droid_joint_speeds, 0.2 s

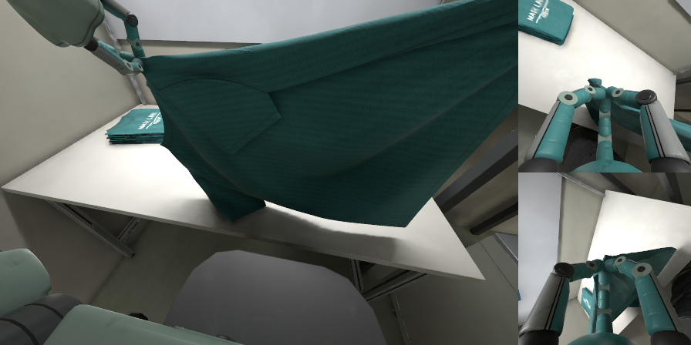R joints 142 52 -75 100 -136 136 10, 435 -309 520, 75 0 -66, -65 21 -73, 2, tips 0 -10 143, 8 3 143, -8 4 143. L joints 128 62 -69 119 -134 129 -19, 436 316 420, 74 0 -67, 58 -50 64, 1, tips 0 10 143, 5 -3 142, -7 -4 142. Torso joints 253. Base. Camera 105 16 492, 70 14 -70, 19 -98 0

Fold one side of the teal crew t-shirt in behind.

[-0.25, 0.03, 0.06, 0.08, -0.03, -0.19, 0.14, 0.83, 0.000, 0.000, 0.000, 0.000, 0.000, 0.000, 0.000, 0.000, 0.000, -0.26, 0.02, 0.01, 0.03, -0.06, -0.23, 0.11, 0.83, 0.000, 0.000, 0.000, 0.000, 0.000, 0.000, 0.000, 0.000, 0.000, 0.000, 0.000, 0.000, 0.00]
